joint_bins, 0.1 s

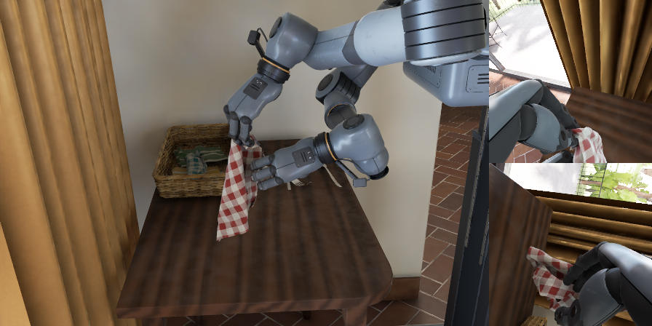R joints 44 2 -83 87 -21 -106 33, 471 94 188, 46 -71 -53, 84 54 0, 31, tips 17 23 124, 26 71 125, 6 71 124, -15 71 120. L joints 77 72 -83 134 55 -77 137, 531 113 299, 9 -38 -92, -71 -67 21, 0, tips 13 -40 124, 23 -47 124, 6 -52 127, -13 -48 121. Torso joints 722. Base. Camera 538 1063 648, -1 -92 -40, -100 3 -4

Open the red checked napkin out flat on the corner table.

128 128 128 128 128 128 128 74 128 131 128 128 126 128 128 126 129 128 126 128 128 128 128 128 128 128 128 0 128 128 128 128 128 128 128 128 128 128 128 128 128 128 128 128
